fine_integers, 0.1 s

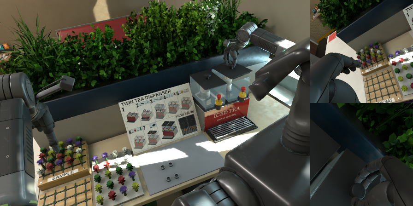R 591 -467 1142, -7 -7 -99, 98 -19 -6, 22, tips 15 28 124, 24 66 125, 6 65 125, -10 43 56, -22 42 51. L 378 463 1313, 0 0 -100, -100 0 0, 96, tips 15 12 123, 21 -106 124, 4 -106 125, -13 -107 122, -28 -104 102. Base. Camera -143 393 1670, 74 -36 -56, -51 -85 -13
59104,-46665,114240,24102,19921,-1564,2233,1473,2814,12411,2448,6594,12498,592,6501,12523,-1001,4320,5581,-2185,4157,5068,37802,46291,131328,22202,-22203,2,9600,1502,1196,12309,2110,-10564,12424,398,-10618,12530,-1255,-10691,12154,-2815,-10436,10223,0,0,0

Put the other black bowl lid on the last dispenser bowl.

59168,-46655,113454,24109,19843,-1549,767,1725,5428,11501,2153,5251,12038,553,5109,11927,-1013,4346,5569,-2129,4116,5136,37797,46277,131336,22209,-22209,19,9600,1502,1196,12309,2110,-10564,12424,398,-10617,12530,-1255,-10692,12153,-2814,-10436,10223,6,1,0
